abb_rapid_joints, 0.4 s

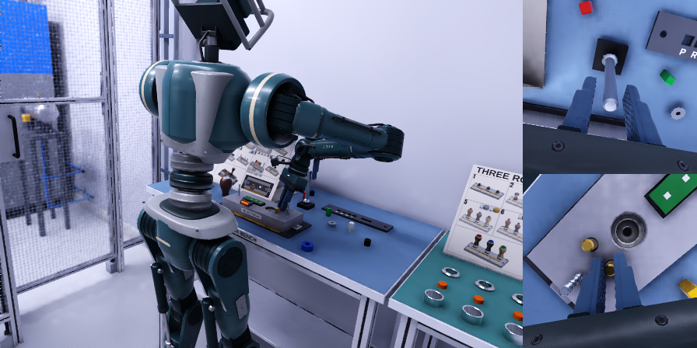R joints 75 37 -104 115 -93 69 -74, 301 -84 62, -27 15 -95, 49 87 0, 11. L joints 81 0 -92 67 -97 84 69, 487 -62 131, 0 -1 -100, 2 -100 1, 30. Torso joints 491. Base. Camera -655 -759 540, 74 60 -30, 65 -76 8
T_ROB_R: MoveAbsJ [75.0,36.7,-103.9,114.6,-92.9,69.0,-74.0], vmax, fine, tool0;
T_ROB_R: g_MoveTo 10.7;
T_ROB_L: MoveAbsJ [81.3,-0.2,-92.2,67.3,-97.1,84.4,69.1], vmax, fine, tool0;
T_ROB_L: g_MoveTo 29.6;
Set_torso [491.1];
Set_base [0.0,0.0,0.0];

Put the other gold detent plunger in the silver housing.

T_ROB_R: g_MoveTo 25.7;
T_ROB_L: MoveAbsJ [81.0,-0.2,-92.4,67.1,-97.3,84.1,69.0], vmax, fine, tool0;
T_ROB_L: g_MoveTo 0.0;
